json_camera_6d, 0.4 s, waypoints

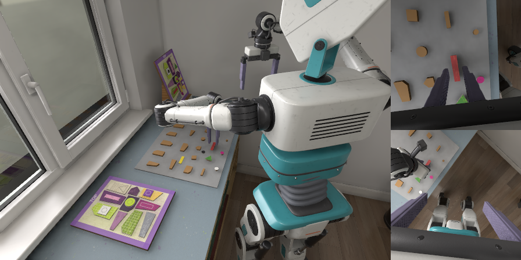R 275 -203 1008, 4 81 59, 98 -15 14, 128. L 98 62 1230, 4 81 59, 95 16 -29, 31. Base. Camera 1590, -4 -81 -59
{"right": {"position": [0.275, -0.203, 1.008], "rotation": [-0.204, -0.571, 0.795, 0.978, -0.148, 0.145], "gripper": 0.128}, "left": {"position": [0.098, 0.062, 1.230], "rotation": [0.324, -0.568, 0.757, 0.945, 0.159, -0.285], "gripper": 0.031}, "base": [0.000, 0.000, 0.000]}

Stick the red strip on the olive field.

{"right": {"position": [0.275, -0.203, 1.008], "rotation": [-0.204, -0.571, 0.795, 0.978, -0.148, 0.145], "gripper": 0.128}, "left": {"position": [0.098, 0.089, 1.251], "rotation": [0.323, -0.568, 0.757, 0.946, 0.158, -0.285], "gripper": 0.031}, "base": [0.000, 0.000, 0.000]}
